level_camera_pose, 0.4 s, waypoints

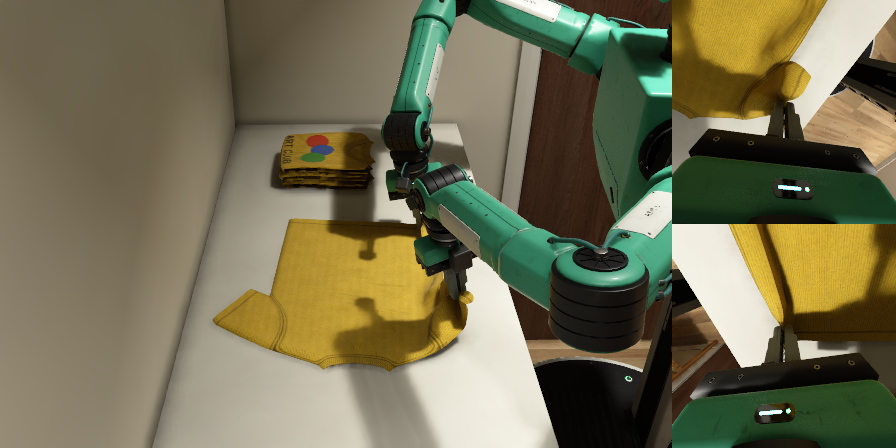R 174 829 1287, 22 98 -1, -97 22 7, 3. L 203 784 1000, 20 98 6, 92 -21 32, 4. Base. Camera 862, 0 54 84, 100 1 0
R544707572522598499403522507003 L551696500520598506592479532004 B500500500

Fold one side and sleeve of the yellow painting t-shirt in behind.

R541706572529596498405529506001 L543692500528596506594472520002
